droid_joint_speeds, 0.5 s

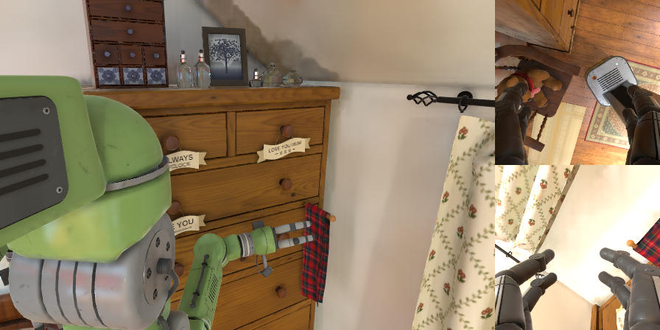R joints -9 18 4 84 71 78 109, 677 -326 1186, 54 -84 6, 72 42 -55, 59, tips 18 -38 147, 18 37 147, -18 37 147, -18 -38 146. L joints 3 -61 81 105 110 164 160, 335 211 1087, 10 -6 -99, -56 -83 0, 126, tips 18 74 147, 18 -74 147, -18 -74 147, -18 74 147. Torso joints 838. Camera -129 -388 1608, 93 25 -28, 26 -96 1

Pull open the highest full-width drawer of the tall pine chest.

[0.23, -0.60, 0.04, 0.51, 0.14, -1.40, 0.04, 0.53, 0.000, 0.000, 0.000, 0.000, 0.000, 0.000, 0.000, 0.000, 0.000, 0.000, 0.000, 0.000, 0.00, 0.01, 0.00, -0.01, 0.00, 0.00, 0.00, 0.00, 0.000, 0.000, 0.000, 0.000, 0.000, 0.000, 0.000, 0.000, 0.000, 0.000, 0.000, 0.000, 0.000]
